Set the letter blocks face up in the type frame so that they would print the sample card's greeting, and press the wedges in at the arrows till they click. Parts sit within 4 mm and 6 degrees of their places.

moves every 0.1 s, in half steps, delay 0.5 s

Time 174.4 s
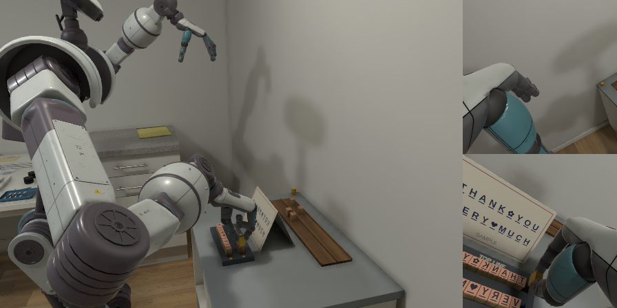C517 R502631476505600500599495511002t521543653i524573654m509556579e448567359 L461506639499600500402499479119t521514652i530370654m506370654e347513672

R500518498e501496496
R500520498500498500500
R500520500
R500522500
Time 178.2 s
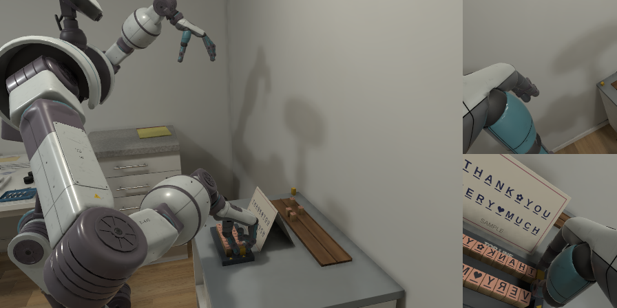C517 R503641475504600500599496514002t521542652i524573655m509556579e446570360 L461506639499600500402499479119t521514652i530370654m506370654e347513672

R498496500t501506498i501494498
Rt501500500i500501500
Rt500499500
hold
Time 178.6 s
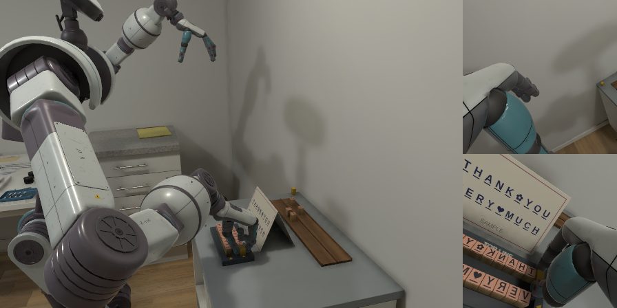C517 R503641475504600500599496514002t521542652i525573655m509556579e446570359 L461507639499600500402499479119t521514652i530370654m506370654e347513672

R500502500t500499500i500500499
Rt500498500i500502500
Rt500497500i500503500
hold
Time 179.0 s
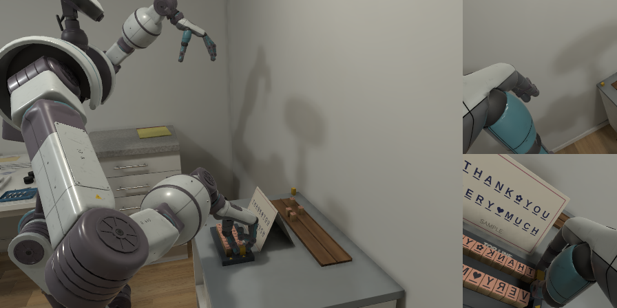C517 R502640475504600500599496514005t521541653i524576655m509556579e446570359 L461506639499600500402499479119t521514652i530370654m506370654e347513672

Ri499502500m500499505
Rt501499500m500498509
Ri499501500m500498509
Rm499500507
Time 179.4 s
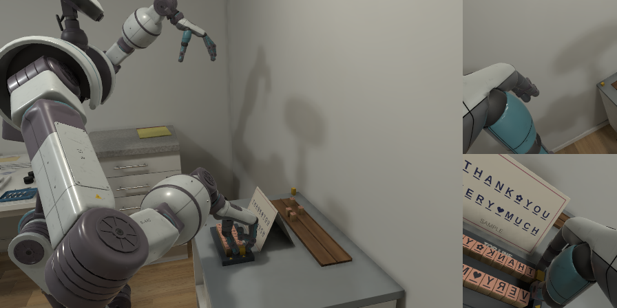C517 R503641475504600500599496514008t520539653i524577655m509556579e446570359 L461506639499600500402499479119t521514652i530370654m506370654e347513672

Rt500499501m499500505
hold
Rm500500502
R500500500
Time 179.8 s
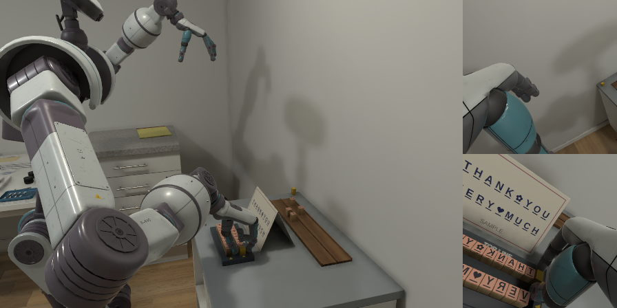C517 R503641475504600500599496514009t521537653i523580655m509554587e446570359 L461506639499600500402499479119t521514652i530370654m506370654e347513672

R500498502500502500500
R500496502502504500500
R500496502502504500500
hold
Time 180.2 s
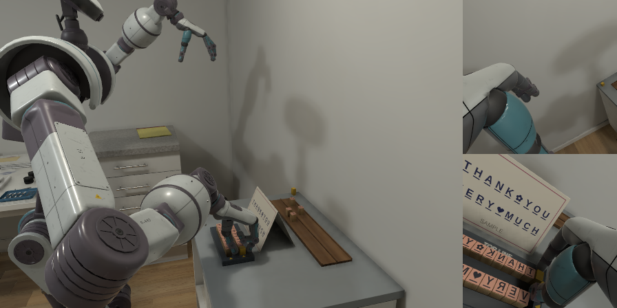C517 R503641475504600500599497514010t521536653i523580655m508554592e446570359 L461506639499600500402499479119t521514652i530370654m506370654e347513672

Rm500500501
Rt500503500i500498500
Rt501506500i501495500
Ri501494500
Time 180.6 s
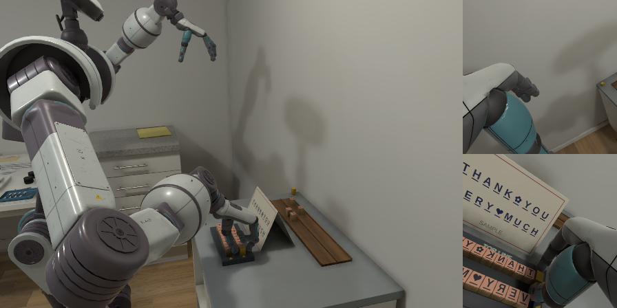C517 R503640475503600501599497512011t521536654i523580655m508554592e446570360 L461506639499600500402499479119t521514652i530370654m506370654e347513672

Rt500506500i500494500
Rt500503499i500497499
Rt501512496i502489496m500500497
Rt502520493i503480493m500499496
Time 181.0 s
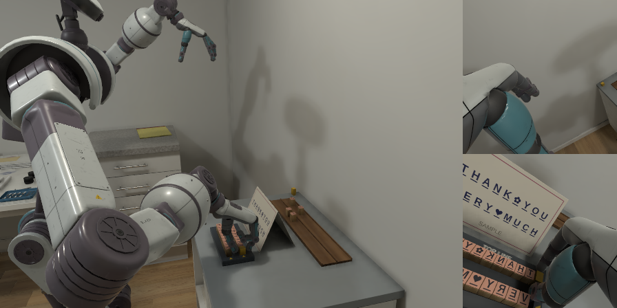C517 R503640475503600501599497512007t521538654i523578655m508554593e446570360 L461506639499600500402499479119t521514652i530370654m506370654e347513672

Rt502523491i504477491
Rm500500496
Rt503522492m500500496
Rm500500496
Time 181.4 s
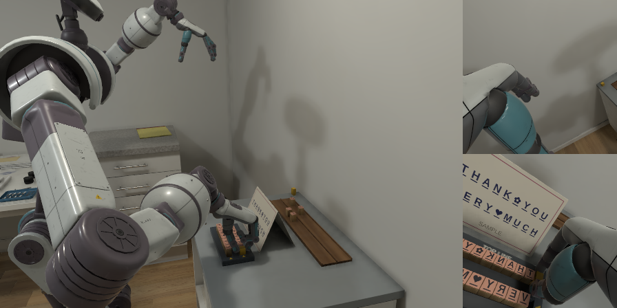C517 R503640475503600500599497512003t521541653i524575655m508554592e446570360 L461506639499600500402499479119t521514652i530370654m506370654e347513672

Rm500500496
hold
Rm500500496
R498502500
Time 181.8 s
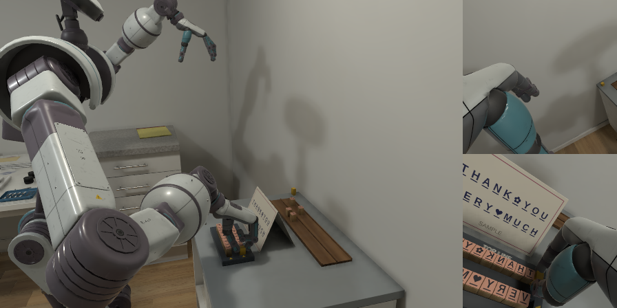C517 R503640475503600501599497512001t521543653i524574655m509554587e446570360 L461506639499600500402499479119t521514652i530370654m506370654e347513672

R498504500m500501497
R500506500
R500508500
R500512500m500501498
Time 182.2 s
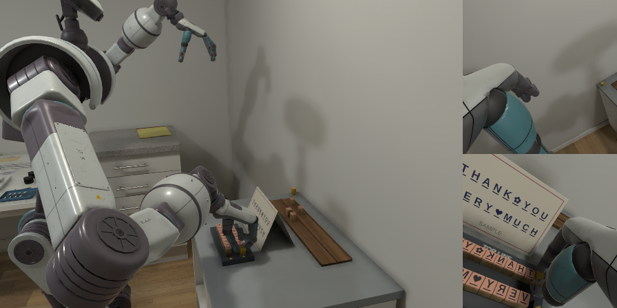C517 R503640475503600501599497512001t521543653i524574655m509554583e446570360 L461506639499600500402499479119t521514652i530370654m506370654e347513672

R498514500e504502501
R498516500e504502501
R500516498
hold
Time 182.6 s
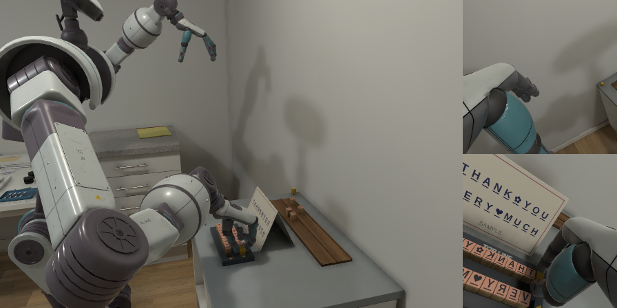C517 R503640476504600501599496512001t521543653i524574654m509555580e446570360 L461506639499600500402499479119t521514652i530370654m506370654e347513672

hold
R498512500
R500510500
R500504500
